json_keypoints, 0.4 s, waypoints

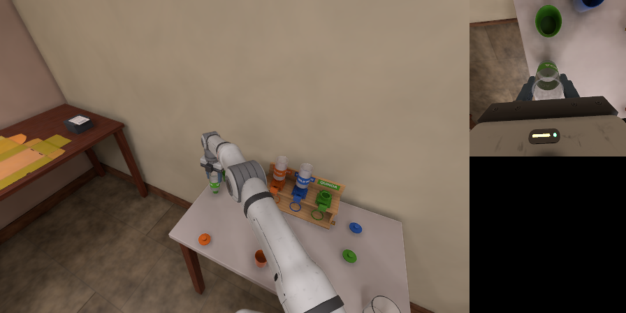R 697 400 103, -1 -1 -100, -28 -96 1, 51. Base. Camera 7 166 856, 75 14 -65, 19 -98 0
{"arm": {"points": [698.4, 400.4, 223.5, 707.1, 433.7, 103.2, 687.4, 365.5, 103.8]}, "base": [0.0, 0.0, 0.000]}

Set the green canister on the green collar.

{"arm": {"points": [673.7, 389.8, 264.5, 682.1, 421.7, 144.2, 663.3, 356.4, 144.7]}}
